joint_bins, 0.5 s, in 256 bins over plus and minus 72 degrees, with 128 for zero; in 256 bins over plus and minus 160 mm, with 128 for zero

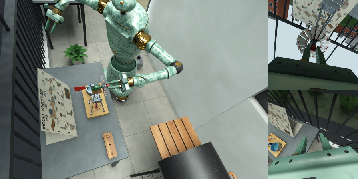R joints 111 60 -75 118 -136 87 21, 599 -233 318, 69 18 -70, 25 -97 0, 43. L joints 104 100 -98 124 71 10 19, 549 373 306, 90 -44 0, 43 89 -18, 20. Torso joints 197. Base. Camera 929 761 1144, -49 -27 -83, -71 68 20

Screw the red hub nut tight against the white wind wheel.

129 128 128 128 128 128 128 101 155 129 104 128 111 123 48 35 127 128 128 128
